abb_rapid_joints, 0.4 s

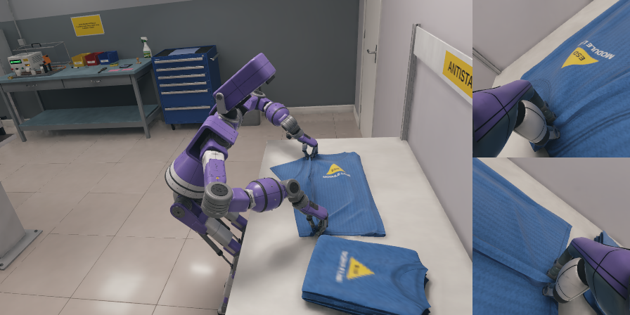R joints 80 79 -69 122 -138 54 -123, 474 -305 16, 0 0 -100, 100 -1 0, 0, tips 15 36 124, 21 51 126, 6 50 125, -12 47 122. L joints 77 80 -69 130 36 -57 64, 445 278 16, 0 0 -100, -100 1 0, 0, tips 15 -36 125, 21 -50 126, 3 -51 125, -13 -48 122. Torso joints 367. Base. Camera 466 -1424 939, -22 86 -46, 98 18 -11
T_ROB_R: MoveAbsJ [79.6,78.9,-68.5,122.3,-137.9,53.9,-122.7], vmax, fine, tool0;
T_ROB_R: g_MoveTo 0.0;
T_ROB_R: Set_thumb [15.2,36.5,124.5];
T_ROB_R: Set_index [21.2,51.3,125.9];
T_ROB_R: Set_middle [5.5,49.7,125.2];
T_ROB_R: Set_ring [-12.5,46.8,121.9];
T_ROB_L: MoveAbsJ [77.4,79.8,-69.0,130.3,36.3,-57.2,63.9], vmax, fine, tool0;
T_ROB_L: g_MoveTo 0.0;
T_ROB_L: Set_thumb [14.9,-35.8,124.9];
T_ROB_L: Set_index [21.3,-50.4,125.7];
T_ROB_L: Set_middle [3.0,-50.8,125.5];
T_ROB_L: Set_ring [-12.9,-48.0,122.4];
Set_torso [366.6];
Set_base [0.0,0.0,0.0];

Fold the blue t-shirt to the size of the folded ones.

T_ROB_R: MoveAbsJ [80.2,78.9,-68.1,122.4,-136.7,54.7,-123.5], vmax, fine, tool0;
T_ROB_R: Set_thumb [21.2,80.5,98.5];
T_ROB_R: Set_index [18.3,23.5,110.8];
T_ROB_R: Set_middle [4.8,37.1,118.5];
T_ROB_R: Set_ring [-12.5,46.7,121.9];
T_ROB_L: MoveAbsJ [77.9,79.9,-68.5,130.3,37.7,-57.7,63.1], vmax, fine, tool0;
T_ROB_L: Set_thumb [21.7,-80.6,98.3];
T_ROB_L: Set_index [17.5,-23.3,110.6];
T_ROB_L: Set_middle [5.2,-37.9,117.7];
T_ROB_L: Set_ring [-12.6,-47.0,122.0];
Set_base [-0.1,0.2,0.0];
